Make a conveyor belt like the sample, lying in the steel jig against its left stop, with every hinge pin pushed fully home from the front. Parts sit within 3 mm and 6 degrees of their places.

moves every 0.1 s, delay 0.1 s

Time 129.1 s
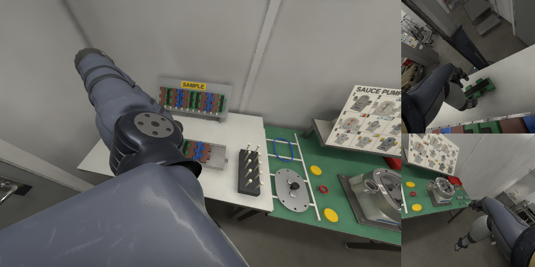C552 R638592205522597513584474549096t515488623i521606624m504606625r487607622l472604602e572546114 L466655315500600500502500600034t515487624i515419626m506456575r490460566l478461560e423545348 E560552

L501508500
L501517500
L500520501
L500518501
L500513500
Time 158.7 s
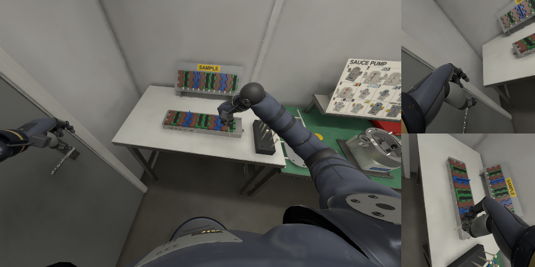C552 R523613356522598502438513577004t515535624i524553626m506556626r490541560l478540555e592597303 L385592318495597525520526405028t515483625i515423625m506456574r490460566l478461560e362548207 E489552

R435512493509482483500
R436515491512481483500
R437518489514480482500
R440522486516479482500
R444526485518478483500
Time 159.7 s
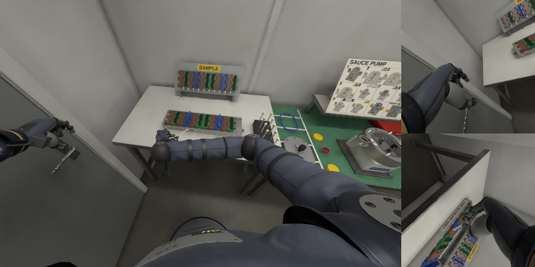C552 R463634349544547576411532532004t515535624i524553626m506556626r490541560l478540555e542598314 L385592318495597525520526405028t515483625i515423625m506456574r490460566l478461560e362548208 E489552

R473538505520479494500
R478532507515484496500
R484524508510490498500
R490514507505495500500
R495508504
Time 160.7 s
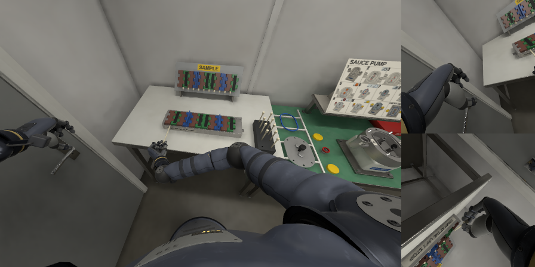C552 R446651353518513597407534513004t516535624i524553626m507555625r490541560l478540555e532602308 L385592318495597525520526405028t515483625i515423625m506456574r490460566l478461560e362548208 E489552

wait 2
R501502501499500500500
R501503503498500500500
R501503505498500500500
R501501506498500500500
R502501506
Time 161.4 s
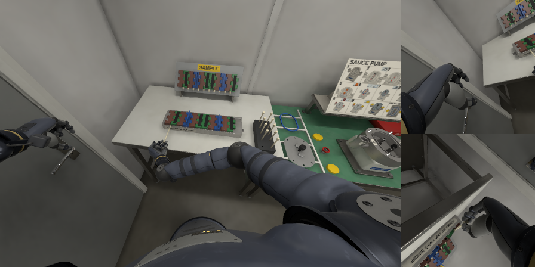C552 R447652354518515597407534512004t516535624i524553626m507555625r490541560l478540555e532602309 L385592318495597525520526405028t515483625i515423625m506456574r490460566l478461560e362548208 E489552

R502500507
R502500508
R502500508
R501500505
hold
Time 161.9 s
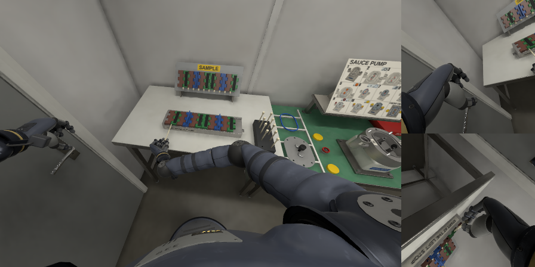C552 R448652358519516597407534512004t516535624i524553626m507555625r490541560l478540555e533601309 L385592318495597525520526405028t515483625i515423625m506456574r490460566l478461560e362548208 E489552

hold
hold
R501499507t501509497i499495498m499496498
R502500515t502514495i498493497m499493497r500501498l500501498
R505500527t502514495
R506500534r500501497
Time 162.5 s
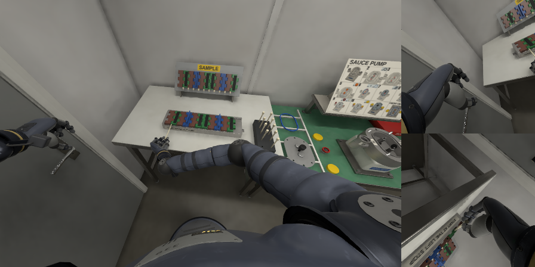C552 R448652363518516597407534512001t516537624i524552625m506555625r490542559l478541554e533600311 L385592318495597525520526405028t515483625i515423625m506456574r490460566l478461560e362548208 E489552

R507500539l500501498
R507500537t501513496r499501498
R506499530
R504500520t501510497i499496498m500494497r500500499
R501500510t500503499i500499500m500498499r501500500
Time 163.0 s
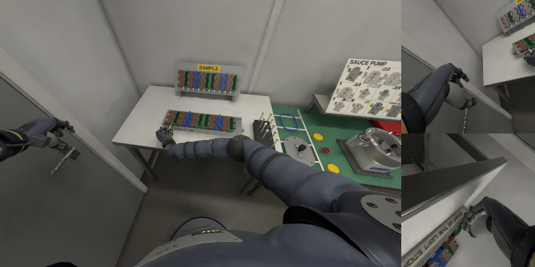C552 R451652380519516597407535512002t516537624i524552625m506556625r490543556l478542551e532597312 L385592318495597525520526405028t515483625i515423625m506456574r490460566l478461560e362548208 E489552

Rt500499500i500501500m500501500l500500501
Rt500498500i500502500m500502500r500500501
R500500500t500497500i500503500m500504500
Rt500496500i500504500m500505500
Rt500492500i501514500m500509500r500498503l501498503
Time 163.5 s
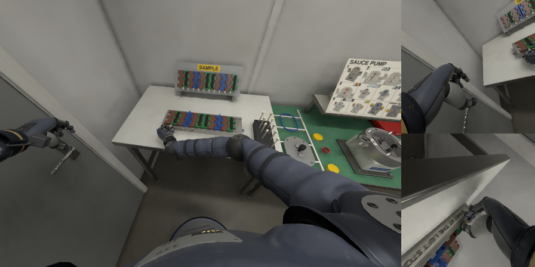C552 R451652382519516597407534512006t516534624i524554625m506558625r490543557l478542552e532597313 L385592318495597525520526405028t515483625i515423625m506456574r490460566l478461560e361548208 E489552

Rt500494500i499511500m500506500r500499503l500499503
Rt499497500i499507500r500497504l501498505
Rr500498504l501499504
R500500499
R500500496r500500502l500500502
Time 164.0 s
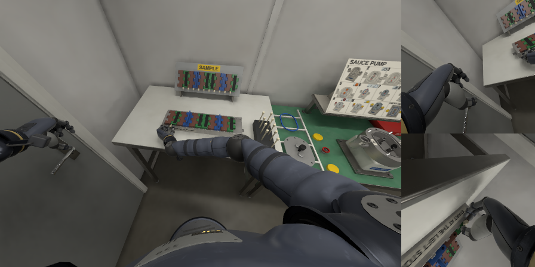C552 R451652382518516597407534512022t515528624i524565625m506565625r490540562l479539557e532597313 L385592318495597525520526405028t515483625i515423625m506456574r490460566l478461560e362548208 E489552

R500500493r500500502l500500502
R501498492
R503496493r500500502
R507494495
R509492497r500501501
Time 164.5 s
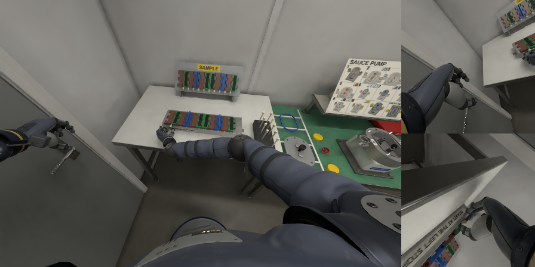C552 R452651379518516597407534512022t515528624i524565625m506565625r490539565l478539560e534597313 L385592318495597525520526405028t515483625i515423625m506456574r490460566l478461560e362548208 E489552

R508493500e510494506
R505496504
R503498507
R503500509
R502500509
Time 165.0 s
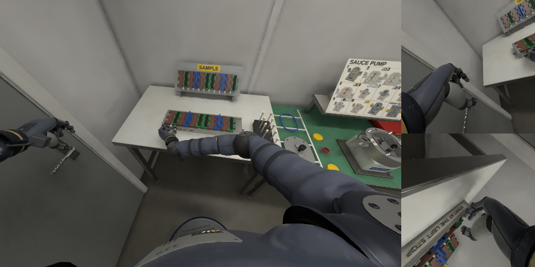C552 R455649380518516597407534512022t515528624i524565625m506565625r490540566l479539560e538596315 L385592318495597525520526405028t515483625i515423625m506456574r490460566l478461560e361548208 E489552

R502500506
R504499506
Ri500502501
hold
hold
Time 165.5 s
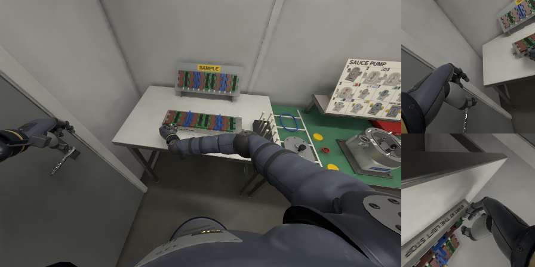C552 R455649382518517597407534511021t515528624i523563625m506565625r490540566l479539560e538595316 L385592318495597526520526405028t515483625i515423625m506456574r490460566l478461560e362548208 E489552

R501500502i501503501
R501499499500502500500i501504501
R503495494494504501500
R508490489488507503500
R519484485481511505500i500499500
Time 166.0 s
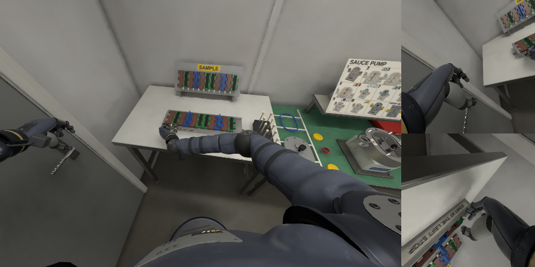C552 R456648379521523595407534513023t515528624i524567626m506565625r490540566l479539560e539595316 L385593318495597525520526405028t515483625i515423625m506456574r490460566l478461560e362548207 E489552

R531481482476515506500
R543479482473516508500e540485511
R552479483472516510500e549484509
R558479486474516512500
R561481486476516512500
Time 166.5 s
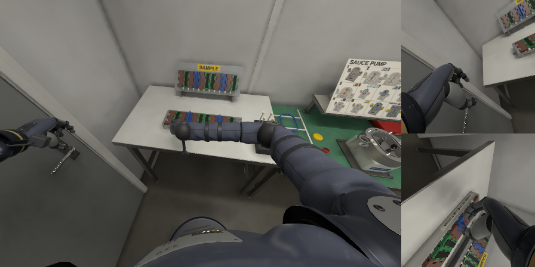C552 R478639370536565567407529523022t515528624i524566626m506565625r490540566l479539560e557589321 L385592318495597525519526405028t515483625i515423625m506456574r490460566l478461560e362548208 E489552

R563482487478514512500
R564484488480513512500
R564485489483513512500
R565487489484512512500e560480473
R565488489485511512500
